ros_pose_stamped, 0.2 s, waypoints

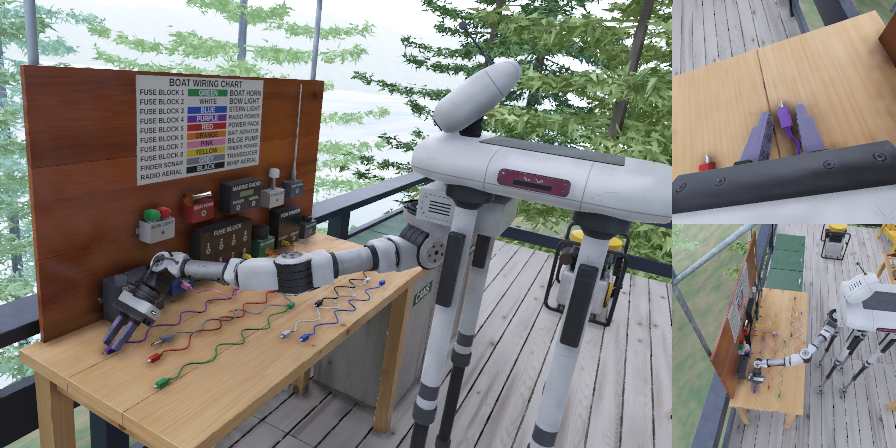R 816 510 24, 7 70 -71, 100 -9 0, 29. Base. Camera -141 1242 732, 44 -85 -30, -87 -49 11
pose: {position: {x: 0.8156, y: 0.5100, z: 0.0240}, orientation: {x: -0.683, y: -0.623, z: -0.283, w: 0.257}}
gripper: {position: 0.0288}
base: {forward: 0.0000, left: 0.0000, turn_left: 0.000}

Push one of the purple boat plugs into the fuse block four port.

pose: {position: {x: 0.8154, y: 0.5101, z: 0.0242}, orientation: {x: -0.683, y: -0.623, z: -0.283, w: 0.257}}
gripper: {position: 0.0118}
base: {forward: -0.0001, left: 0.0000, turn_left: 0.000}
